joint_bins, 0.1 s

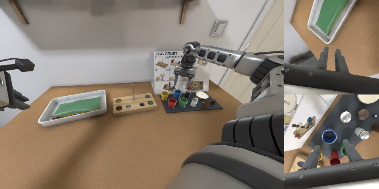R joints 122 85 -120 85 -88 92 -113, 380 -539 117, 0 0 -100, -92 -38 0, 60. L joints 119 37 -107 104 -95 73 -21, 521 135 221, 50 0 -87, -87 0 -50, 18. Torso joints 346. Base. Head -35 38. Camera 110 -50 432, 64 -46 -61, -58 -81 0

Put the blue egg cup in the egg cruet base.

126 127 127 127 128 125 127 138 128 128 128 128 128 128 128 42 128 128 128 128 128 128
